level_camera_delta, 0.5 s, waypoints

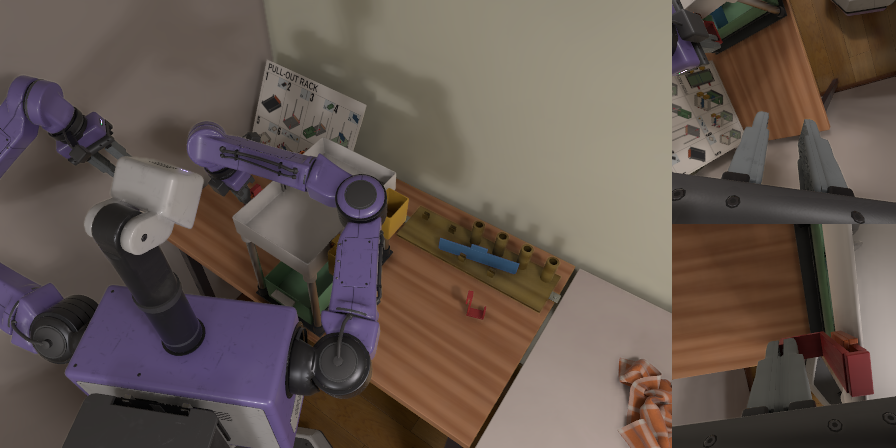R -260 909 833, 16 97 20, 79 0 -61, 3. L -483 751 786, 34 93 16, -88 37 -29, 30. Base. Camera 1186, -4 77 63, 100 5 0

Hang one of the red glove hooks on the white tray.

R499511499500500500498 L500500500 B500500500
